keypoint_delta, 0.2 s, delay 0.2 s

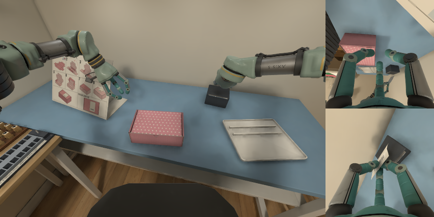R 296 339 582, 28 62 74, -22 79 -58, 0, tips 0 -10 145, 6 3 145, -6 3 145. L -186 360 511, 42 91 0, -45 21 87, 29, tips 0 23 147, 20 -11 146, -20 -12 146. Base. Head 0 41. Camera 518, 0 66 75, 100 0 0

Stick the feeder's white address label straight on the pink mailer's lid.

R499497499501500500501499500t500507496i491495494m509496495 L500500500498501504502499496t500500500i500500500m500500500 B500500500 E499500
